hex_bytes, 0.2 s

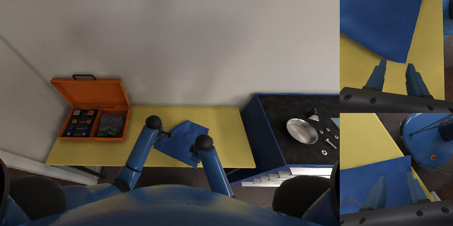R 148 809 222, 0 100 0, -44 0 -90, 42. L -77 809 318, 0 100 0, -44 0 -90, 42. Base. Head 0 57. Camera 887, 0 84 54, 100 0 0

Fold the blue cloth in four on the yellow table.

81D81D84380080080095D81D7FF8378008008008EE800800800800800
